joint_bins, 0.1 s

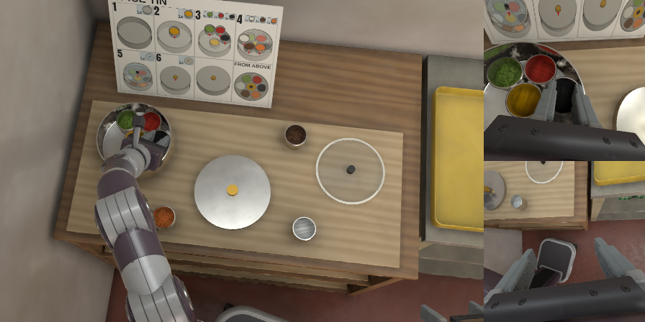R joints 39 -3 3 138 37 47 93, 311 -264 279, 30 31 -90, 41 -90 -18, 94. L joints 44 31 45 75 94 28 47, 497 464 83, 65 -3 -76, -4 -100 0, 28. Torso joints 713. Base. Camera 126 115 1423, 28 9 -96, 35 -94 1

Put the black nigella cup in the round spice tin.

128 128 128 128 128 128 128 255 128 131 129 125 130 128 126 78 128 128 128 128
